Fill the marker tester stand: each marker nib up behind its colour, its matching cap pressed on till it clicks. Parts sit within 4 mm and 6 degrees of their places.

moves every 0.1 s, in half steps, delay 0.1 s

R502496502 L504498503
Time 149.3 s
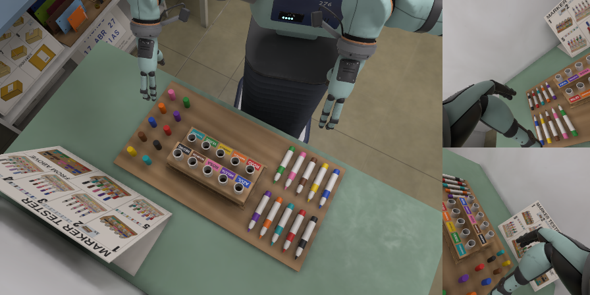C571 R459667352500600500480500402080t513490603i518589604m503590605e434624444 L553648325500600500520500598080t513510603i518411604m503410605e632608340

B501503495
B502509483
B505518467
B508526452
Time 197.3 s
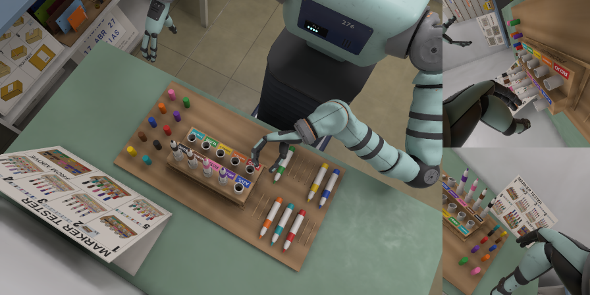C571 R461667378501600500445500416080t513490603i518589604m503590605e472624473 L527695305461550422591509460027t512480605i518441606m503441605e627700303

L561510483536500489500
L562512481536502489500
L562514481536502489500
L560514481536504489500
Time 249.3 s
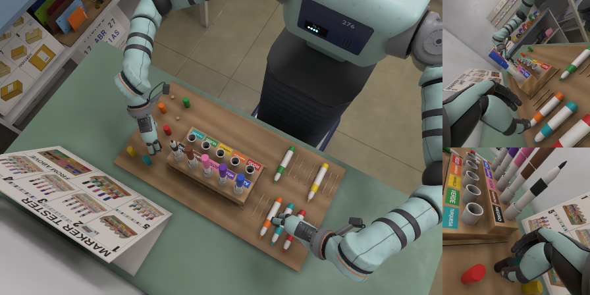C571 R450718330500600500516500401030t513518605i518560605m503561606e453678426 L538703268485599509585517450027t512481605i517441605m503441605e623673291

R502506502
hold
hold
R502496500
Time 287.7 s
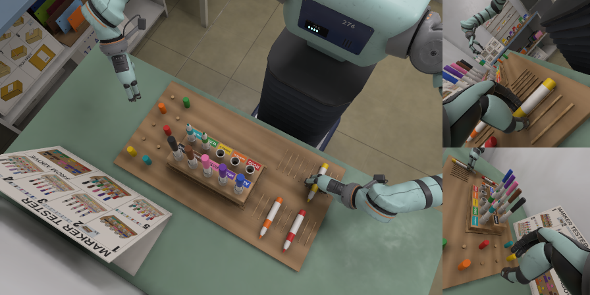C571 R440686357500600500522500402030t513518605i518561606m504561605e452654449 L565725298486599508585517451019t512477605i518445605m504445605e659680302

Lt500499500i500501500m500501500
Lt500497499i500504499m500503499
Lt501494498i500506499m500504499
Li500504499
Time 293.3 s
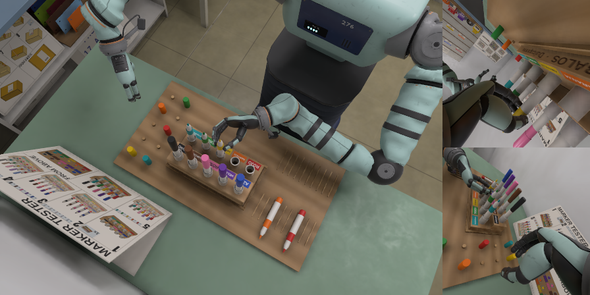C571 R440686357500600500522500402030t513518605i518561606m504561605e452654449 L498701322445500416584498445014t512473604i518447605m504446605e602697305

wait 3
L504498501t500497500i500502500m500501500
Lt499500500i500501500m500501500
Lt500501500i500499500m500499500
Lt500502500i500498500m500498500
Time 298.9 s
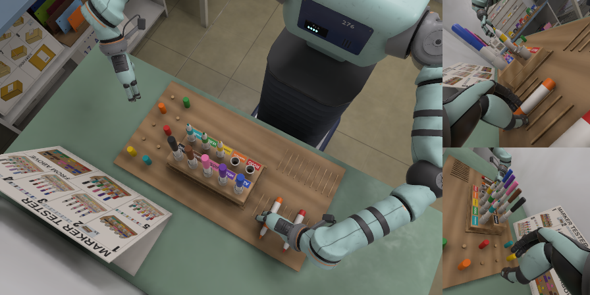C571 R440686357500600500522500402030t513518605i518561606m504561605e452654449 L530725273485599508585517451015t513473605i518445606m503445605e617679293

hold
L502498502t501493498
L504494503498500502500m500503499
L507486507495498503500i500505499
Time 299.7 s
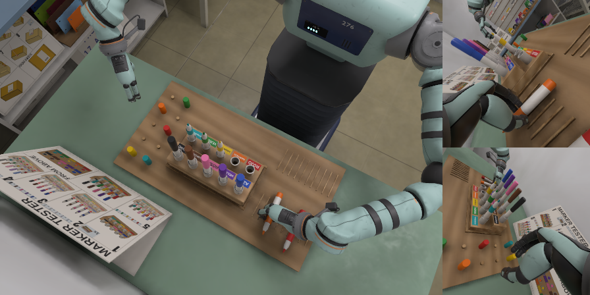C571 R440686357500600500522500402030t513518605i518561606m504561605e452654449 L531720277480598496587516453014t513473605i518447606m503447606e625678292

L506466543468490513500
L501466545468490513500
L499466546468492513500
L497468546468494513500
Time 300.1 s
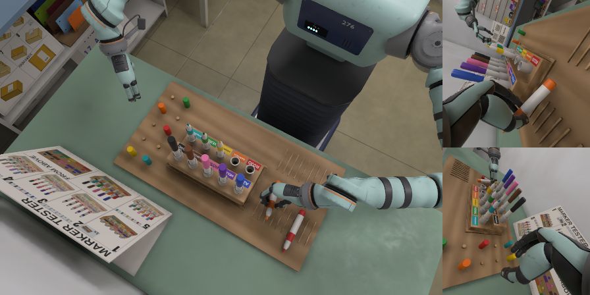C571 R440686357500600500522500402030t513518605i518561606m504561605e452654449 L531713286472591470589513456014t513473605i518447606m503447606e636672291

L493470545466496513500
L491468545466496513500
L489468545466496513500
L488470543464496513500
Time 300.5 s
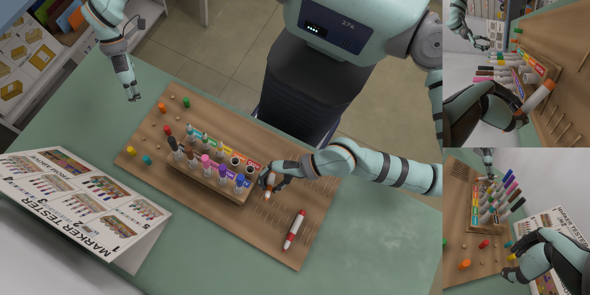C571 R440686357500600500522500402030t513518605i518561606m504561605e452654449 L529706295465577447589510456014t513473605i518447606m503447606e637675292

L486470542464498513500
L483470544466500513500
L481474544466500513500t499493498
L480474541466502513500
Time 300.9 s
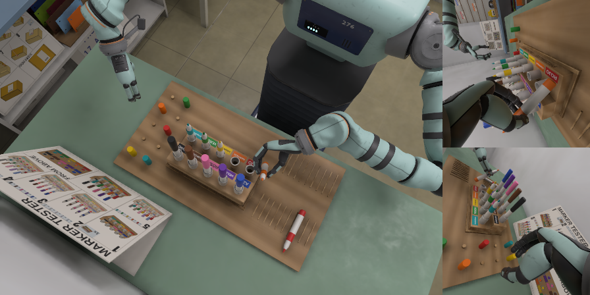C571 R440686357500600500522500402030t513518605i518561606m504561605e452654449 L525699304459557428589507455014t513473605i518447606m503447606e630683294

L476476539465504515500
L472480536465504515500
L469482532466504513500
L466486527466506513500
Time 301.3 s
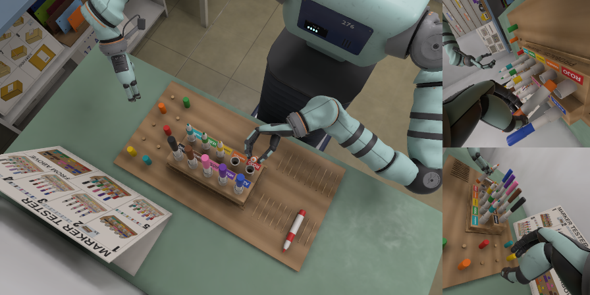C571 R440686357500600500522500402030t513518605i518561606m504561605e452654449 L519694312453532418587504451014t512474605i518447606m503447606e621691298

L463492521467508515500
L462498512470508514500
L471500506478506511500
L483500504487506508500
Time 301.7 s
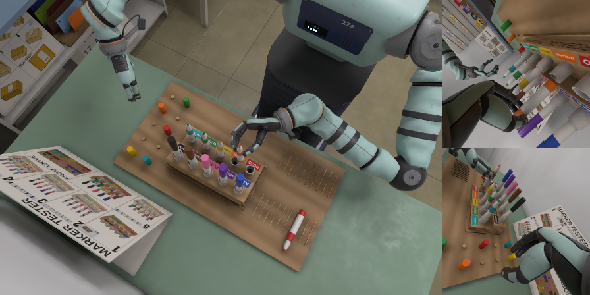C571 R440686357500600500522500402030t513518605i518561606m504561605e452654449 L510692315447507416585500447014t512474605i518447606m503447606e614695300

L493500503493504503500
hold
hold
hold
L504500501499500504500
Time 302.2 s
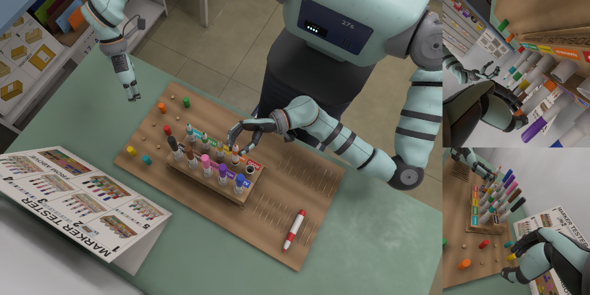C571 R440686357500600500522500402030t513518605i518561606m504561605e452654449 L508692316445502417583500445014t512474605i518447606m503447606e613695301

L506506503499500506500t501492498
L506512503
L504516503
L504508501500500502500
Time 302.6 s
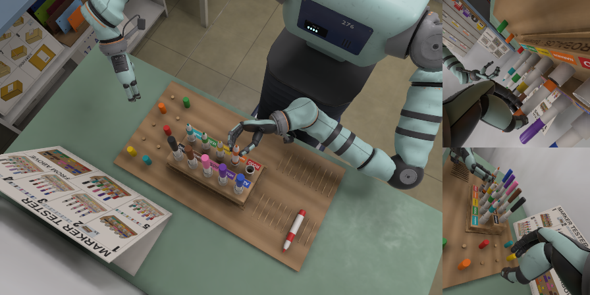C571 R440686357500600500522500402030t513518605i518561606m504561605e452654449 L508695316445501417583502445014t512474605i518447606m503447606e614697302

L504500501
hold
L502498500
L502500500
L502512500
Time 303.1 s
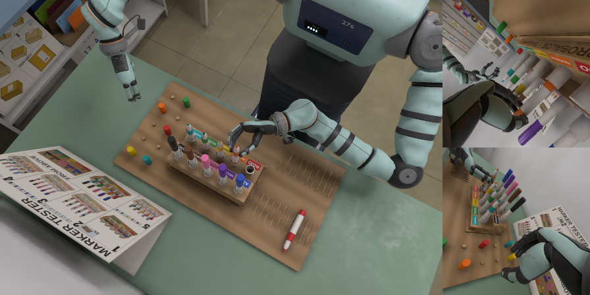C571 R440686357500600500522500402030t513518605i518561606m504561605e452654449 L508696316445500417583502445014t512474605i518447606m503447606e615698302

L502524500500500498500e502504502
L504526501e502504502
L504522501
L504512501
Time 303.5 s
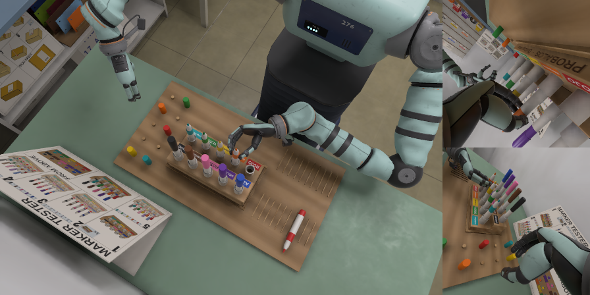C571 R440686357500600500522500402030t513518605i518561606m504561605e452654449 L508701316445501417583502445014t512474605i518447606m503447606e615700303

hold
hold
L502498500t501494499i500504499m500502499
L502500500t500498500i500501500m500501500
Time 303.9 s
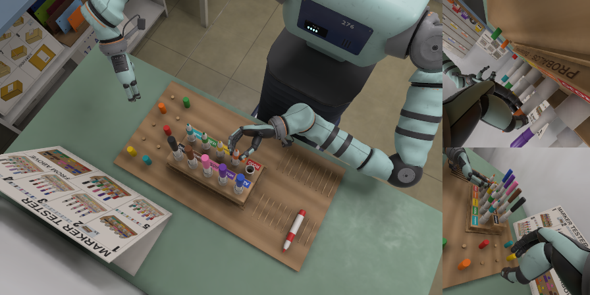C571 R440686357500600500522500402030t513518605i518561606m504561605e452654449 L508702316445501417583501445014t512474605i518447606m503447606e616700304

Lt500501500i500499500m500499500
Lt500501500i500499500m500498500
L507494507t500502500i500498500m500498500
L512492512502498500500t500502500i500497500m500497500
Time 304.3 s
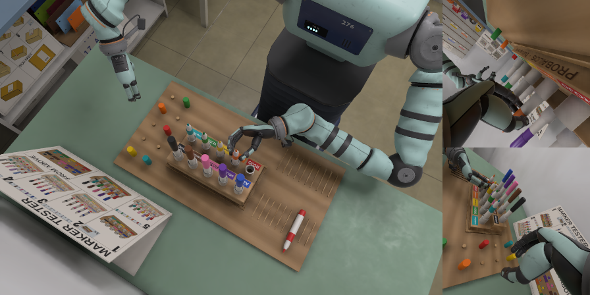C571 R440686357500600500522500402030t513518605i518561606m504561605e452654449 L508703316445501417583501445017t512475605i518446606m503445606e616701304

L524488516507496497500t500505500i500494500m500495500
L534484515513494494500i500496500m500496500
L540484502522490491500
L543488484528488488500t501501499m500500499
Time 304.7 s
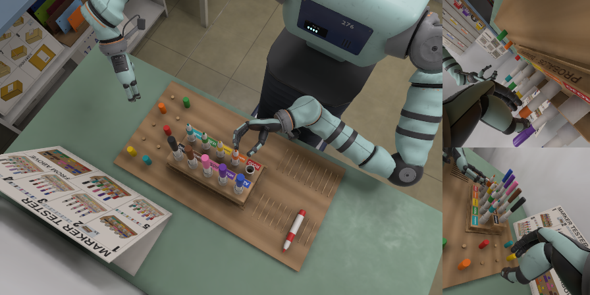C571 R440686357500600500522500402030t513518605i518561606m504561605e452654449 L514701319448509415585503448026t512480605i518441606m503441606e617702305

L543492472530488486500e526486488
L540496463532490487500
L538496459534490489500
L537498457534492489500
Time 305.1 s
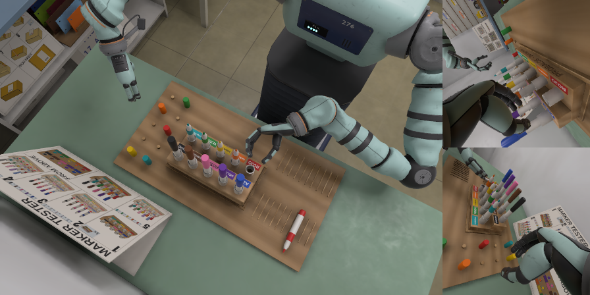C571 R440686357500600500522500402030t513518605i518561606m504561605e452654449 L523701312457534417590506456026t513480604i518441606m503441605e623700303

L535500453532494489500
L536500451534496489500
L534502450534498491500
L532504450534500491500
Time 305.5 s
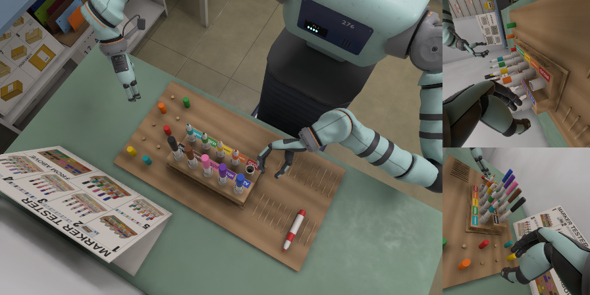C571 R440686357500600500522500402030t513518605i518561606m504561605e452654449 L531702302464558427592509461026t513480604i518441606m503441605e633692298

L530506448536500489500
L530506448536502489500
L528506448534504489500
L528508446534506491500
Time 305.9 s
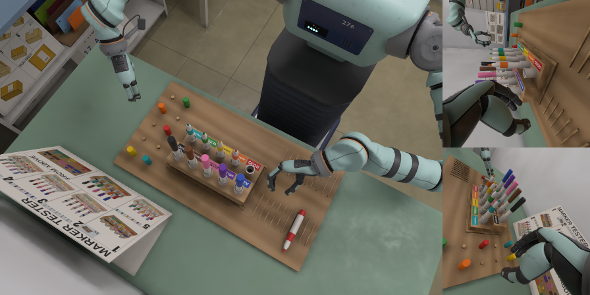C571 R440686357500600500522500402030t513518605i518561606m504561605e452654449 L537705291469578446592511463026t513480604i518441606m503441605e643679295

L526510447534508491500
L524512447534508489500
L520516448532510489500
L518516448532512489500
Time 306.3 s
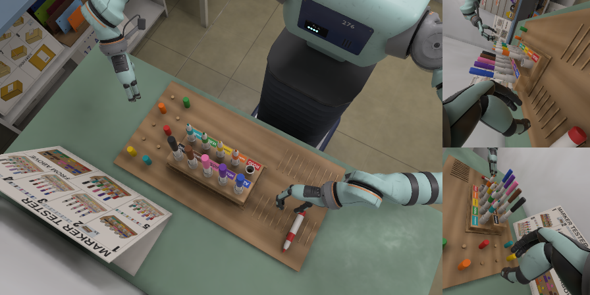C571 R440686357500600500522500402030t513518605i518561606m504561605e452654449 L542708280473591469591514461026t513480604i518441606m503441605e647668293

L515518452532514489500
L511520455532516489500
L507520456528516488500
L504520462526514488500
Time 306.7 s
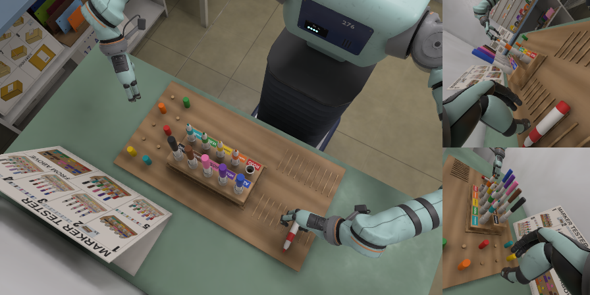C571 R440686357500600500522500402030t513518605i518561606m504561605e452654449 L545713269479598495588516455026t513480604i518441606m503441605e640670292

L502516472520510491500
L502510484511506494500
L503504494
hold
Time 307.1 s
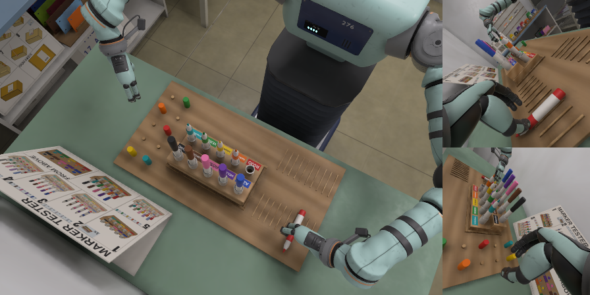C571 R440686357500600500522500402030t513518605i518561606m504561605e452654449 L546717264485598509585518451026t513480604i518441606m503441605e629673291

L502496502500500500500
hold
hold
hold
hold
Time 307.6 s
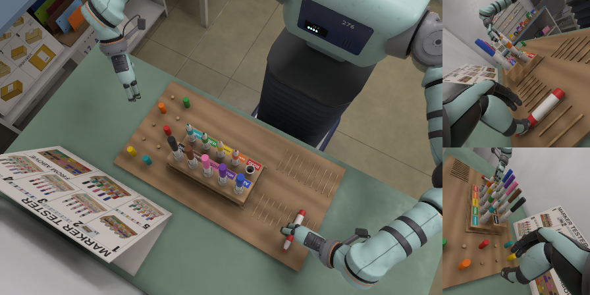C571 R440686357500600500522500402030t513518605i518561606m504561605e452654449 L546717264485598509585517450026t513480604i518441606m503441605e628673290

hold
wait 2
L502508502
L502518502
L502526502
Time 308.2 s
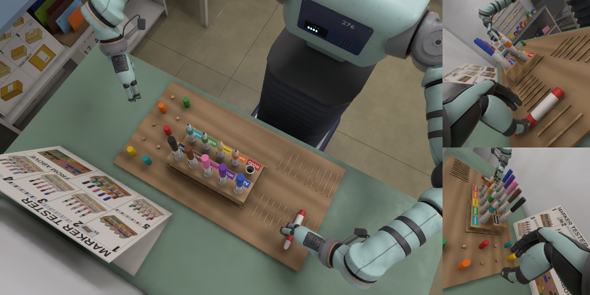C571 R440686357500600500522500402030t513518605i518561606m504561605e452654449 L546719264485598509585517451026t513480604i518441606m503441605e628673291

L502530502
L502524502
L502516502
hold
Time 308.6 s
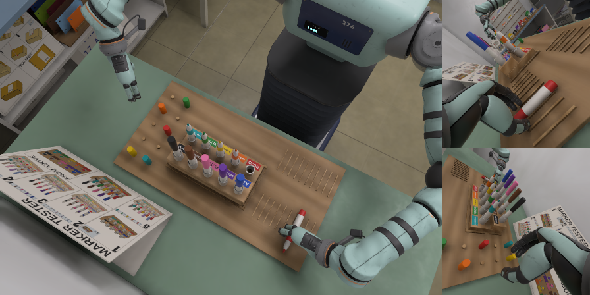C571 R440686357500600500522500402030t513518605i518561606m504561605e452654449 L545725264485598509585518450026t513480604i518441606m503441605e627677291

hold
L502500500t500501501
Lt500502501
hold
Lt500499500i500505499m500502500
Lt500496500i500507499m500504500
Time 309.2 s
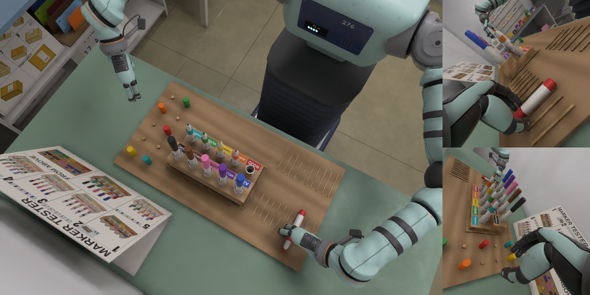C571 R440686357500600500522500402030t513518605i518561606m504561605e452654449 L545725264485598509585517451025t513479604i518441606m503441605e627677292

hold
Li500505500m500504500
L502500502t499495500i500499500m500504500
Lm500504500
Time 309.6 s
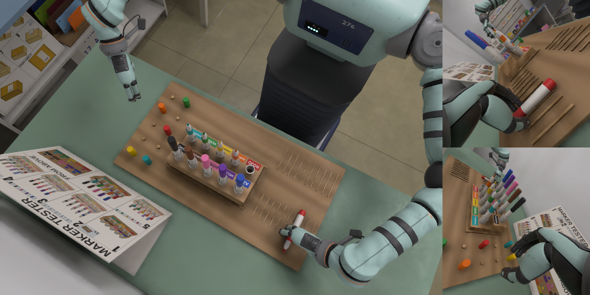C571 R440686357500600500522500402030t513518605i518561606m504561605e452654449 L546725264485599509585517451018t513477605i518446606m503445605e627677292

Lt500495500m500499500
Lt500495500
Lt500497499i500502500m501502500
Lt500494498i499505499m501505499
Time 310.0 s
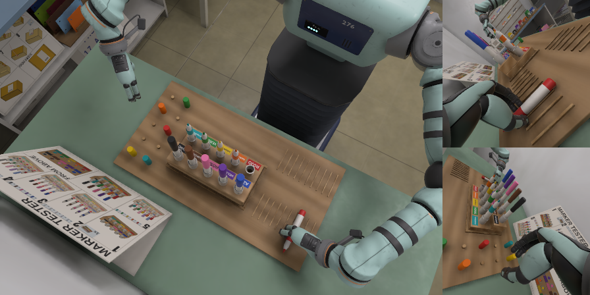C571 R440686357500600500522500402030t513518605i518561606m504561605e452654449 L546725264485599509585517451016t513474605i518445605m503445605e627677292

hold
L501492504498498502500t500493498i500505499
L501482506493496503500i500504499
L501468508487492506500
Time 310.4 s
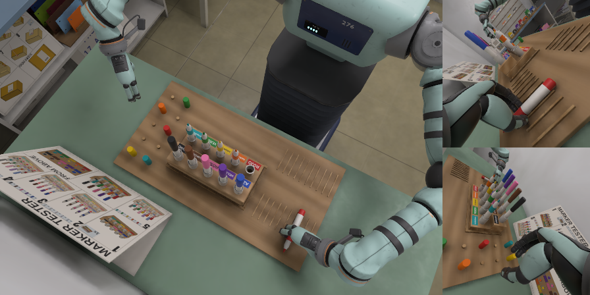C571 R440686357500600500522500402030t513518605i518561606m504561605e452654449 L545725264484599507586517451014t513473605i518447605m504447605e627677292

L500458516480490509500e545476499
L498456526474486510500
L495458534470484512500
L492458537470486514500
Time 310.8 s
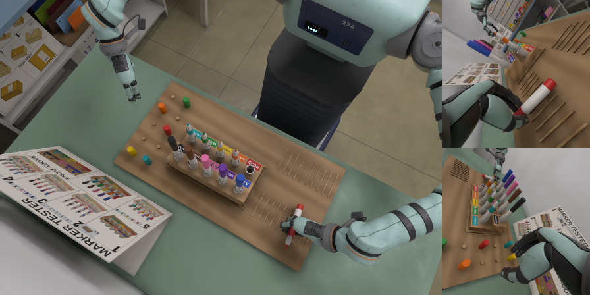C571 R440686357500600500522500402030t513518605i518561606m504561605e452654449 L544716268479597488589514457014t513473605i518447605m504447605e637672291

L492462539468488513500
L490464543466488513500
L487464545466490511500
L487466547466494511500
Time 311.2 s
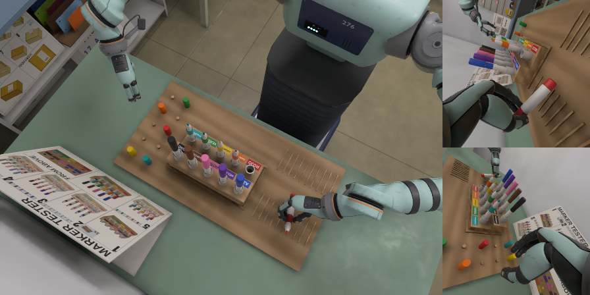C571 R440686357500600500522500402030t513518605i518561606m504561605e452654449 L542708276472588462592512462014t513473605i518447605m504447605e646666292

L485468548466494511500
L483470546464494511500
L481470546462496510500
L481472546462498510500
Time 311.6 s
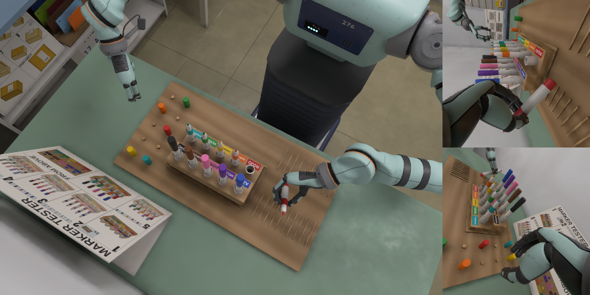C571 R440686357500600500522500402030t513518605i518561606m504561605e452654449 L538701285468573439592510463014t513473605i518447605m504447605e646669293

L481474546464500511500
L479476547464502513500
L477478547462504512500
L477480545464506511500
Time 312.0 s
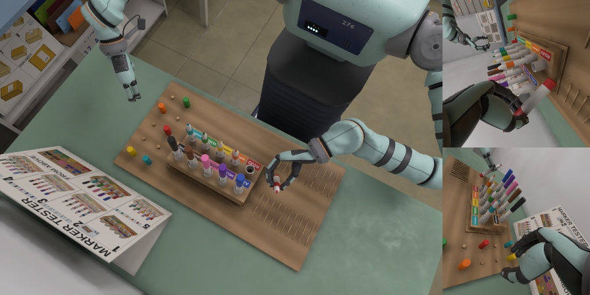C571 R440686357500600500522500402030t513518605i518561606m504561605e452654449 L532695295462550422591507460014t513473605i518447605m504447605e639679294

L475482545464508511500
L471488542466510513500
L470492538466510513500
L469498534468512513500
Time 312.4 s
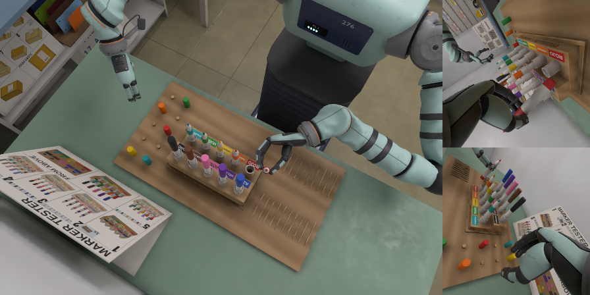C571 R440686357500600500522500402030t513518605i518561606m504561605e452654449 L525692304454524415588503453014t513473605i518447605m504447605e631689296

L468502528472512514500
L475502519478510511500
L486502512485508506500
L495500507t501493498m499504499
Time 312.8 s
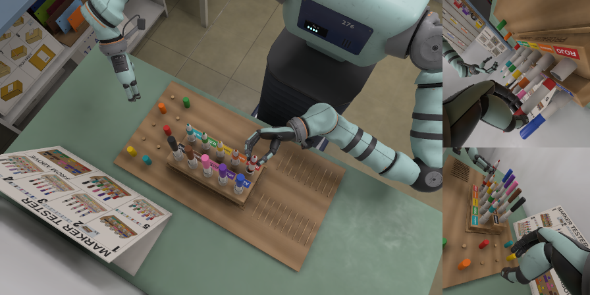C571 R440686357500600500522500402030t513518605i518561606m504561605e452654449 L519692309446504416584500446014t513473605i518447605m504447605e626694299

hold
hold
hold
hold
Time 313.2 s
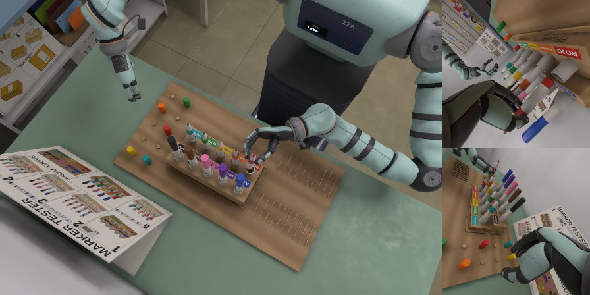C571 R440686357500600500522500402030t513518605i518561606m504561605e452654449 L518692310445502416584500445013t513473604i518447605m503447605e626695300

L504502501492500497500
L506506503487500494500
L506512503
L504516503498500498500
